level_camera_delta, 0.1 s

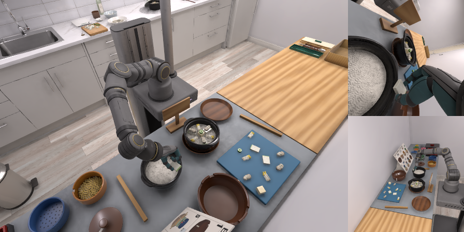R -23 614 329, 31 90 -30, 69 0 73, 14, tips 13 21 105, 13 57 105, 5 37 59. Base. Camera 727, -3 72 69, 100 5 0

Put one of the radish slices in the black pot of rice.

R475537491501493501486t500503499i500496499m500500500 B500500500
